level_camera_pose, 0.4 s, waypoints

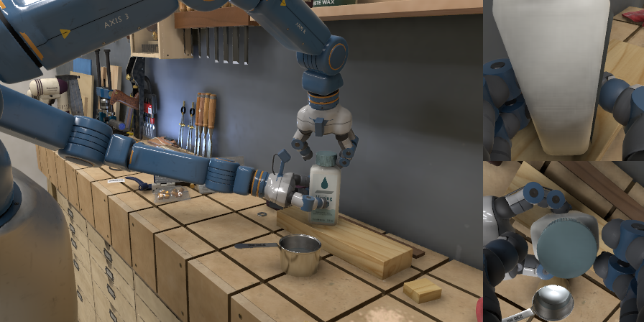R 175 227 882, 13 94 31, 92 0 -38, 52, tips 0 -38 116, 16 37 117, -15 36 117. L 168 328 887, 96 16 -21, -22 0 -98, 37, tips 0 29 115, 15 -30 117, -15 -30 117. Camera 422, 0 27 96, 100 0 0
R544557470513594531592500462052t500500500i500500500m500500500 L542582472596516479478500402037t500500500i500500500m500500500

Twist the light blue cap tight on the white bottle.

R544557470504594534599500487053 L542582472596516479478500402022t500479489i500518492m500519492
